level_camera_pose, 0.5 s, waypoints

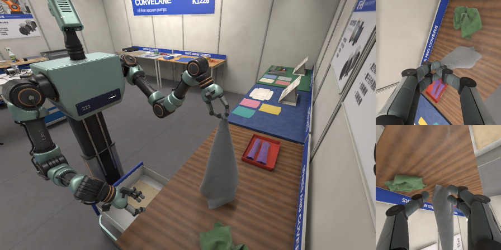R -212 672 418, 56 79 25, -41 0 91, 36, tips 0 -27 146, 12 26 147, -12 26 147. L 149 367 624, 47 82 -31, -83 54 16, 0, tips 0 3 144, 12 -4 146, -12 0 144. Base. Camera 1716, -1 55 84, 100 2 0
R447668355556579525459500591036t500500500i500500500m500500500 L537592406547582469417554516000t500500500i500500500m500500500 B500500500

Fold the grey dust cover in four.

R447668354556579525459500591036 L538592406546583469412542481001t500478487i500519490m500515491
